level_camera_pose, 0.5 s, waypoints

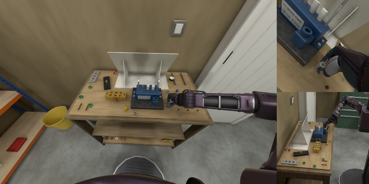R 195 495 329, 0 100 0, -7 0 100, 7, tips 13 25 104, 13 53 105, 5 36 62, -8 34 55, -18 33 50. Base. Head 6 49. Camera 538, 0 75 66, 100 0 0
R549624332500600500493500600007t500500500i500500500m500500500r500500500l500500500 B500500500 E500500

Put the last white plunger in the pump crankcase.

R549624332500600500493500600000t500506498i501492498m500500497r500500498l500500498
